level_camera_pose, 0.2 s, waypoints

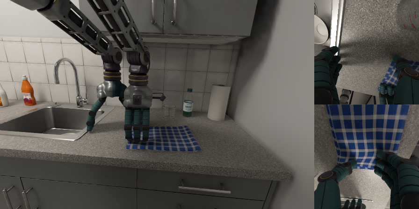R -78 330 618, 0 100 3, 5 3 -100, 69, tips 0 -52 231, 37 46 234, 0 45 233, -37 43 233. L -226 330 707, -3 100 -1, 97 3 23, 199, tips 0 115 232, 37 -113 235, 0 -112 235, -37 -113 235. Camera 1271, 1 29 96, 100 -4 0
R481582405500600503505503400069t500500500i500500500m500500500r500500500 L444583427497600499597503523199t500500500i500500500m500500500r500500500

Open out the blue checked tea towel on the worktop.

R481583405500600501506501400088t500499500i500518499m500519500r500523500 L443584427494600499597506525197t500498502
